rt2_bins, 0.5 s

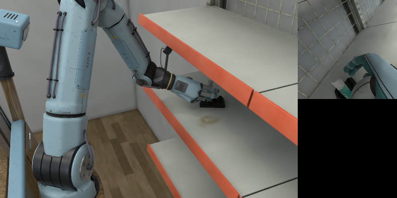R 750 151 65, 86 23 -46, 26 -97 -1, 58, tips 15 10 124, 24 83 125, 7 83 125, -10 40 66, -22 39 59. Camera 241 -698 588, 28 82 -49, 94 -35 -5

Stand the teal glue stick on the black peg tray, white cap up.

0 84 130 130 128 128 128 102 128 128 128 128 128 128 128 128 128 128 128 128 128 128 128
